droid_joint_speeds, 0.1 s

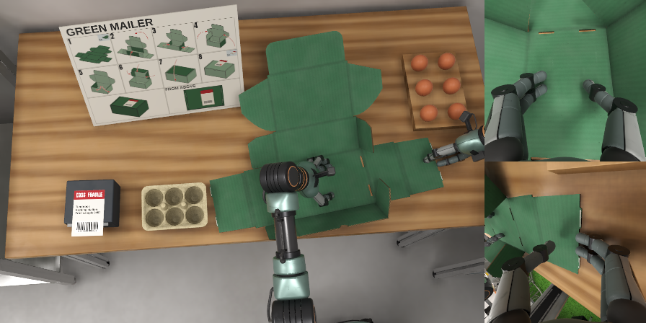R joints 47 21 53 48 -107 86, 615 -300 27, 0 55 -83, 0 -83 -55, 31, tips 0 -24 146, 12 24 146, -12 24 146. L joints 40 -12 66 28 -97 8, 615 -7 23, 5 -61 -79, -99 5 -9, 55, tips 0 36 146, 12 -36 147, -12 -36 147. Torso joints 620. Base. Camera 330 278 1322, 28 -6 -96, -20 -98 0

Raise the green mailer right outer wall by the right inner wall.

[0.04, 0.01, -0.05, 0.05, -0.04, -0.03, 0.76, 0.000, 0.000, 0.000, 0.000, 0.000, 0.000, 0.000, 0.000, 0.000, 0.00, 0.00, 0.00, 0.00, 0.00, 0.00, 0.54, 0.000, 0.000, 0.000, 0.000, 0.000, 0.000, 0.000, 0.000, 0.000, 0.000, 0.000, 0.000, 0.00]
